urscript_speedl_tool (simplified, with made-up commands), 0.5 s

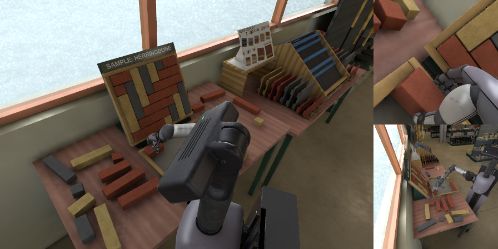R -124 874 792, -2 100 -2, -70 0 72, 49, tips 13 8 105, 18 70 105, 3 69 105, -11 70 102. Base. Camera 1720, 4 66 75, 100 -6 0

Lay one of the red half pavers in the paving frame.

speedl(in_tool([0.008, 0.002, -0.060, 0.00, 0.00, 0.00]), a=5)
rq_move(14)
set_thumb([0.000, -0.017, 0.000])
set_index([0.000, 0.015, -0.001])
set_middle([0.000, 0.021, 0.000])
set_ring([0.000, 0.019, 0.000])
set_base([0.000, 0.000, 0.000])
